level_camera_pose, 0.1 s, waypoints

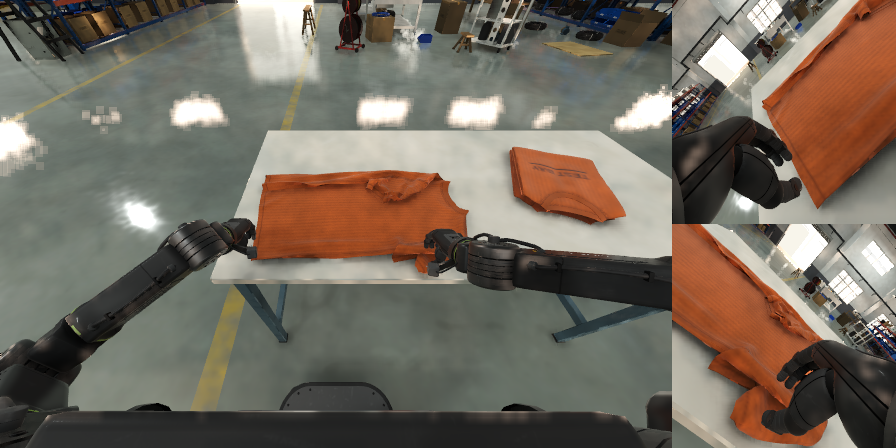R 238 478 303, 0 99 14, 0 -14 99, 35, tips 13 15 105, 18 63 106, 4 63 105, -10 64 102, -23 65 92. L -227 485 341, 0 99 13, 0 13 -99, 22, tips 13 -24 103, 17 -58 105, 3 -61 105, -11 -60 102, -24 -62 92. Base. Head 0 50. Camera 1359, 0 77 64, 100 0 0
R560620326500599514500486599035t500500500i500500500m500500500r500500500l500500500 L443621335500599513500513401022t500500500i500500500m500500500r500500500l500500500 B500500500 E500500

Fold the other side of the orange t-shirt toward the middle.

R559623324500599514500486599035i500501500l500501500 L446625332500599511500511401028t499505501i500498501m500502500 E501500
